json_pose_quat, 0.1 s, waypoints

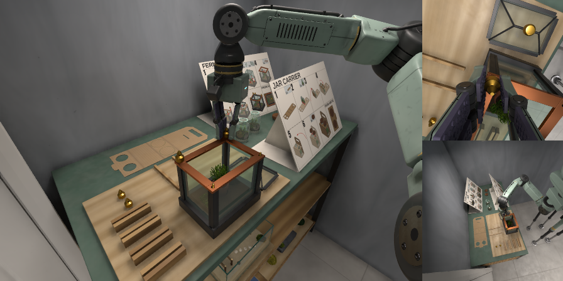R 651 -32 179, 0 0 -100, -92 -39 0, 17. Base. Camera 312 295 444, 66 -53 -53, -63 -77 -1
{"arm": {"position": [0.651, -0.032, 0.179], "rotation": [0.000, 0.834, -0.552, -0.002], "gripper": 0.017}, "base": [0.000, 0.000, 0.000]}

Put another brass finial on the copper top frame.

{"arm": {"position": [0.650, -0.031, 0.177], "rotation": [0.000, 0.672, -0.740, -0.001], "gripper": 0.000}}
